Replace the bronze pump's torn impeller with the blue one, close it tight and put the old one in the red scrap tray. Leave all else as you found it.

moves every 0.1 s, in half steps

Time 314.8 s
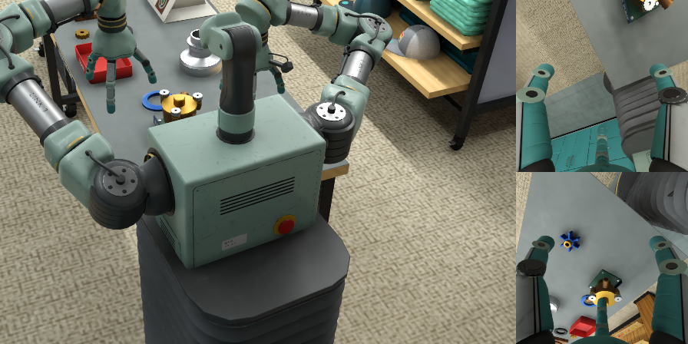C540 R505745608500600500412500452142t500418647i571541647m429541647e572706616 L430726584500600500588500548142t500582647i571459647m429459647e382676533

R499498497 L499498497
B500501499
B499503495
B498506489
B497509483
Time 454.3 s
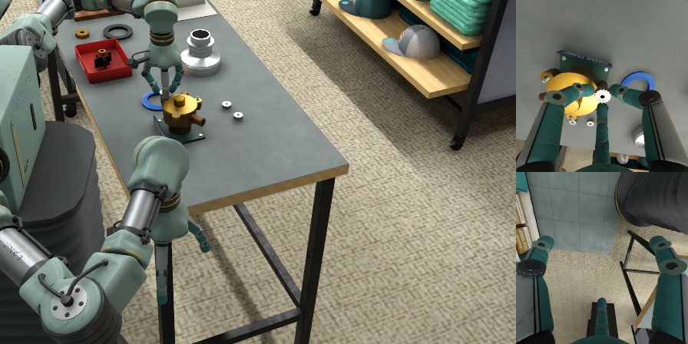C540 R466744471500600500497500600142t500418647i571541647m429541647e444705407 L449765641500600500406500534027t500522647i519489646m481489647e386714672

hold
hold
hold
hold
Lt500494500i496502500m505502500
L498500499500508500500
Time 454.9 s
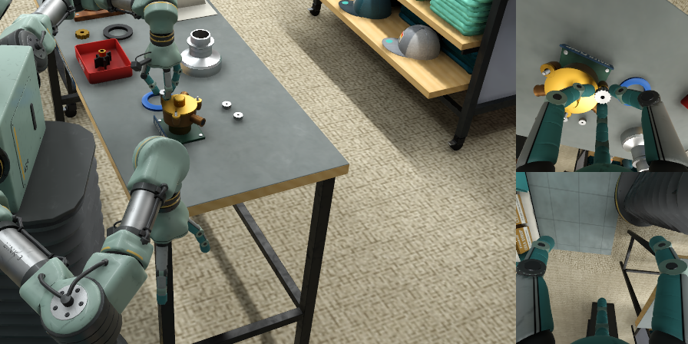C540 R466744471500600500497500600142t500418647i571541647m429541647e444705407 L449765641500600500402500519024t500520647i517490646m483490647e386714672

L498500499500550500500m505503500
L498500499500598500500t500500499i496502500m501500499
L498500499500634500500t500495497i497502498m506503497
L498500499500648500500t500490495i491506495m512506494
L498498499500650500500t500485494i487509492m517509491
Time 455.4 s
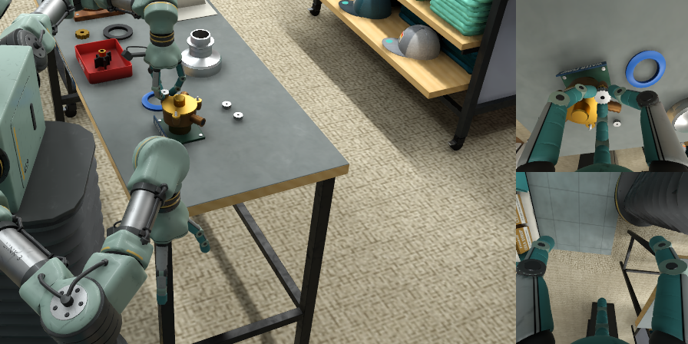C540 R466744471500600500497500600142t500418647i571541647m429541647e444705407 L448766641500600500434500575020t500519647i515491646m484491647e386713672

L498498499501652498500
L498498499503652499500i486508492
L498498496503654499500
L498498496502654501500
L499498497502654501500
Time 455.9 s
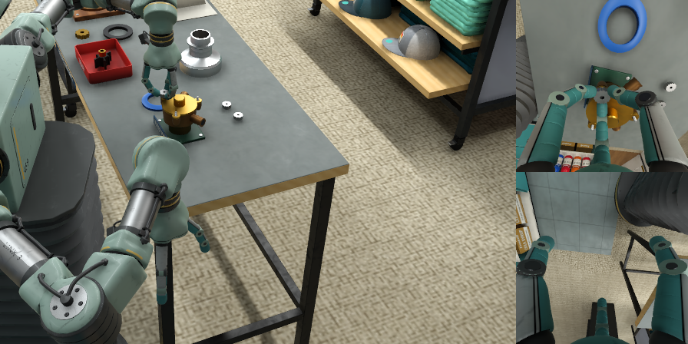C540 R466744471500600500497500600142t500418647i571541647m429541647e444705407 L448766641500600500547500588019t500518647i515491646m485491646e386712672

L499498497502652501500
L499498497500652500500
L498498496500652500500
L498498496500654500500
L498498496502654501500
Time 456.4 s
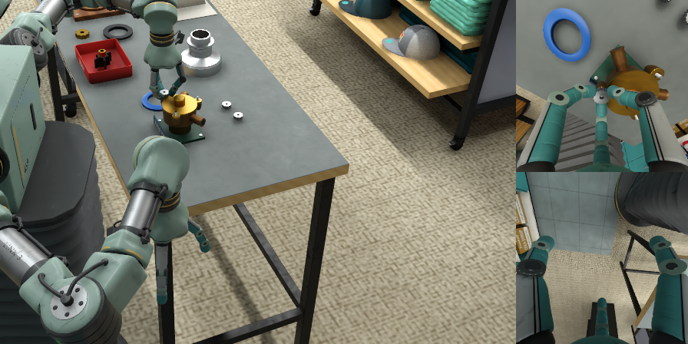C540 R466744471500600500497500600142t500418647i571541647m429541647e444705407 L448766641500600500600500497019t500517647i515491646m485491646e386712672

L498498496502654501500
L498498496502652501500
L498498499500652500500
L498498499500652500500
L498498499500652500500i486511492
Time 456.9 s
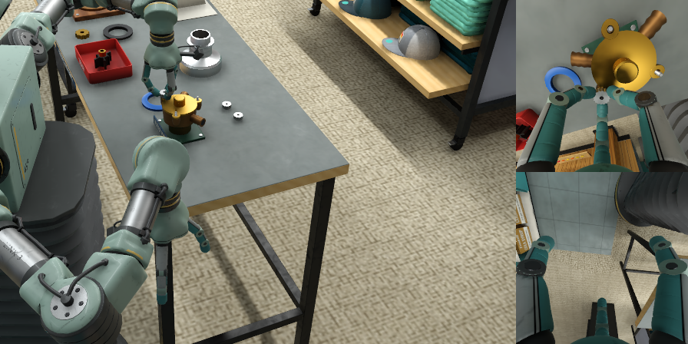C540 R466744471500600500497500600142t500418647i571541647m429541647e444705407 L449766641500600500542500409019t500517647i514489646m484492647e386711672

L497498498502654501500
L497498498502654501500i489513492m518507492
L498496499500654500500i490516492m519504491
L499496497500654500500i491518492m520501492
L498496499500652500500i492519492m520498492
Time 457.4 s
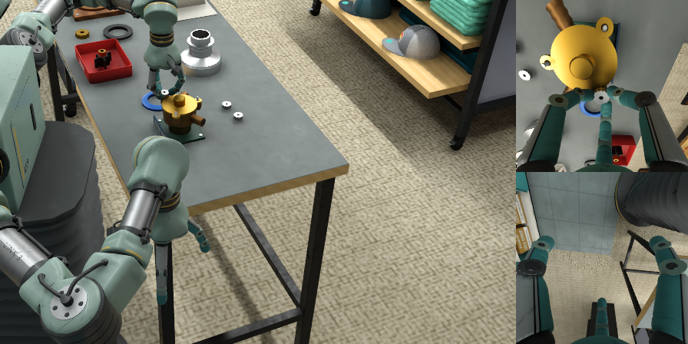C540 R466744471500600500497500600142t500418647i571541647m429541647e444705407 L448766641500600500438500422019t500516647i511485645m483499645e386711672

L501498498501646498500i493521492m520494493
L501496498501604498500
L500496496500558500500i493522492m519493494
hold
hold
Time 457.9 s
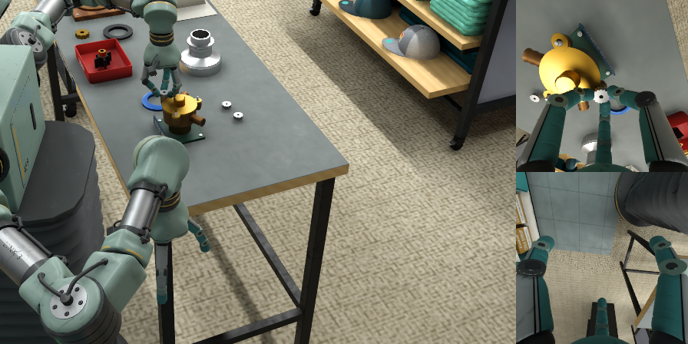C540 R466744471500600500497500600142t500418647i571541647m429541647e444705407 L448766641500600500406500467018t500517647i512486646m484497646e385711673

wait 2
Lt500493497i495509496m508500497
L501496494t500500499i500500499m501500500
Lt500502500i502499500m499499500
L500492496t500503500i504499500m499497500
L499480497t500503500i506499501m498496500
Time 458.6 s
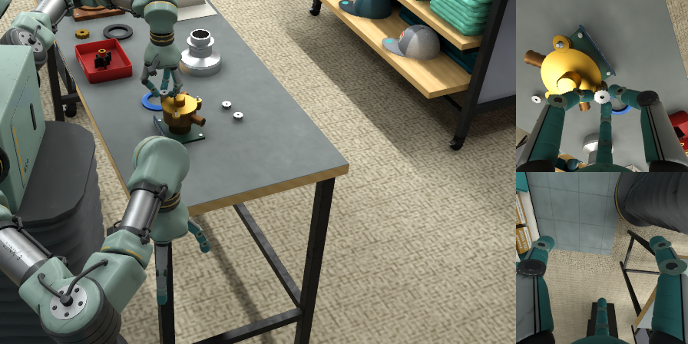C540 R466744471500600500497500600142t500418647i571541647m429541647e444705407 L448765641500600500405500468024t500520647i512484645m480497647e386711672

L503466499501492498500t500508500i511498501m495493500
L524456511501456498500t500506500i509500501m495492500
L551456527500414500500i506502501m497493500
L581468544500382500500
L603482554500370500500i501502500e594532480
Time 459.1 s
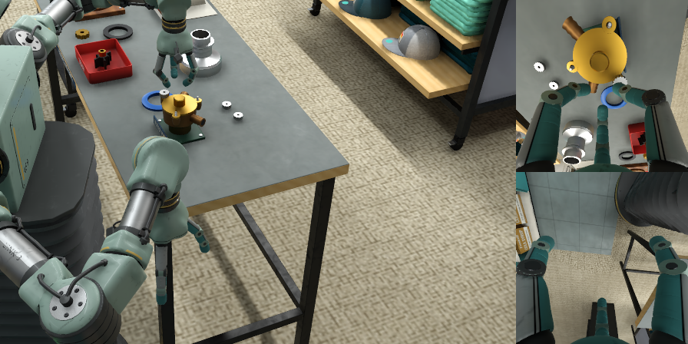C540 R466744471500600500497500600142t500418647i571541647m429541647e444705407 L456758645500600500424500435037t500526647i522485647m476488647e392714671

L614492558500368500500e600524474
L619496561500366500500e602504471
L617506562501366498500m501499500e599498467
L610524561503366499500i501501500e595500462
L588552548503368499500e578518464
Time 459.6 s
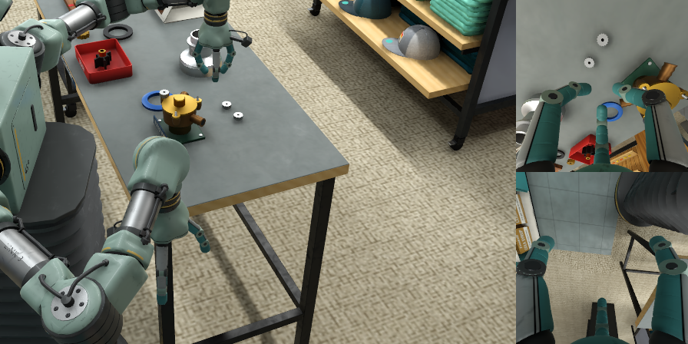C540 R466744471500600500497500600142t500418647i571541647m429541647e444705407 L483760659499600499521500402037t500526647i523487646m477486647e412716665

L562578533503368499500e555536469
L533592519501366498500
L513590510502366497500
L501574503502366497500e503548490
L497556498501374498500
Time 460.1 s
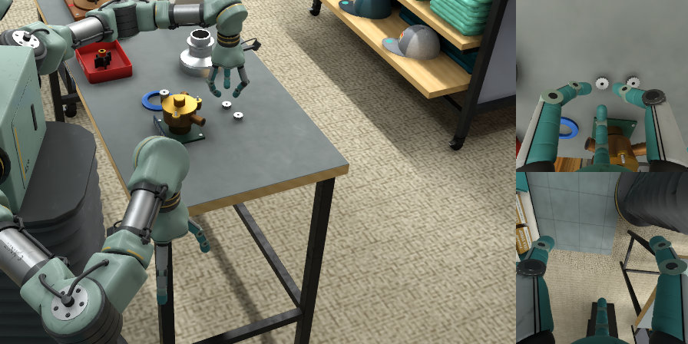C540 R466744471500600500497500600142t500418647i571541647m429541647e444705407 L489778662500600500593500462037t500526647i523487646m477486647e419725661

L498532496501410498500
L499516497500450500500
L498504499
hold
hold
L498506499
